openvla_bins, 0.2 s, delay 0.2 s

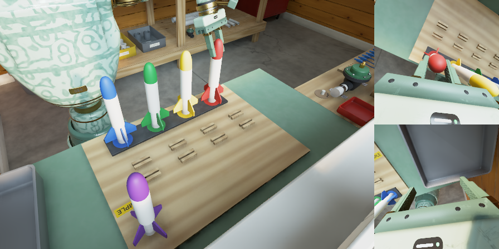R -479 75 439, -1 70 71, -90 30 -31, 110. L 102 -254 781, 28 83 49, -66 53 -53, 38. Base. Camera 620, 1 -70 -71

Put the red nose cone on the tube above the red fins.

128 128 128 128 128 128 255 128 128 129 128 128 128 0 128 128 128
